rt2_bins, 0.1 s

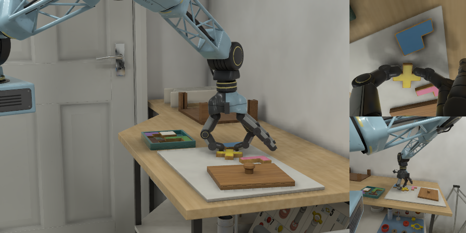R 681 -329 23, 5 -3 -100, 76 -65 6, 26, tips 0 -27 158, 30 124 157, 0 23 160, -30 124 157. Camera -337 -1555 438, 55 81 -19, 83 -56 -1

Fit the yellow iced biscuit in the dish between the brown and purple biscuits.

0 128 128 128 128 128 128 215 128 126 127 128 128 128 128 128 128 128 128 128
